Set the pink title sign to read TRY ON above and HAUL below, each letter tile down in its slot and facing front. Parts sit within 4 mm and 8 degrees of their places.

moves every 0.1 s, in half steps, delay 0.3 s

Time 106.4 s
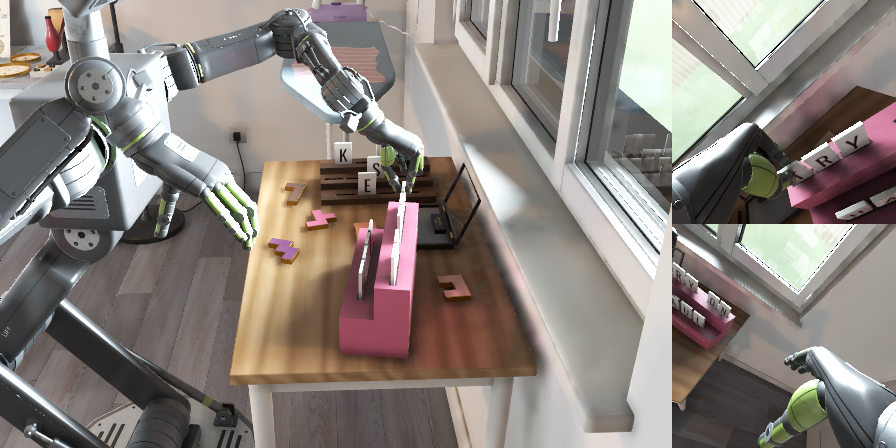C528 R456611453499600500599501490096t515488623i521606624m504606625r487607622l472604602e379607426 L532652569509600500401509512000t516464624i517447626m506456570r490459562l478461557e475594644

L496498502t500498499i500502499
Lt500501500i500501500
L496498502t500502500i500498500
Lt500504500i500496500
Lt500505500i499495500
Lt500502500i499493500m500500501r500500501l500500501
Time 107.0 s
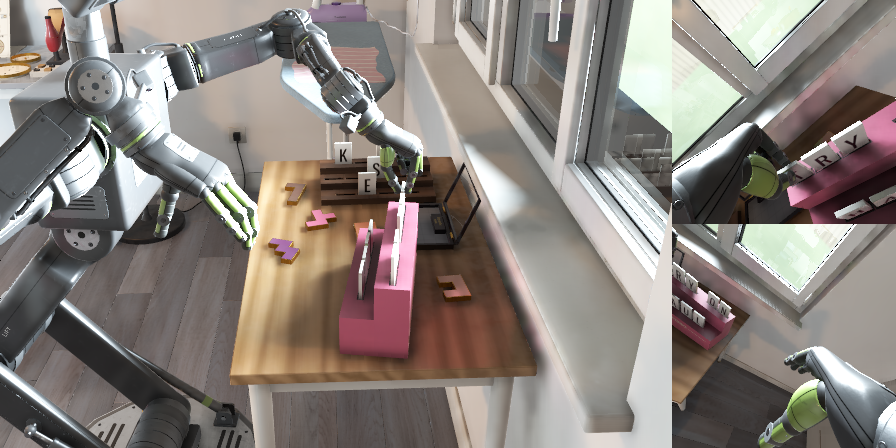C528 R456611453499600500599501490096t515488623i521606624m504606625r487607622l472604602e379607426 L531653569509600500401509512000t515465624i516446626m506456570r490459562l478461557e475594644

Lt500499500i499496500m500500502r500500502l500500502
Lm500500502
L498494503t500503500i499494500m500500502r500500502
L498476503t500514500i500485499m500500502l501500501
L496456502i500486499
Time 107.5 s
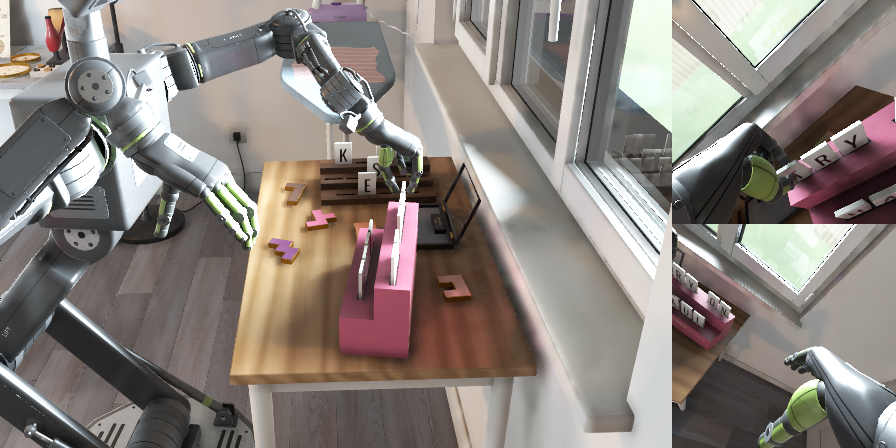C528 R456611453499600500599501490096t515488623i521606624m504606625r487607622l472604602e379607426 L531653569509600500401509512006t515469624i516440626m506456571r490459563l478461557e475594644

L481432499r500501501e489464505
L461422497e486454507
L429444498501500498500e485464511
L404478495e487478513
L395500494e491484506
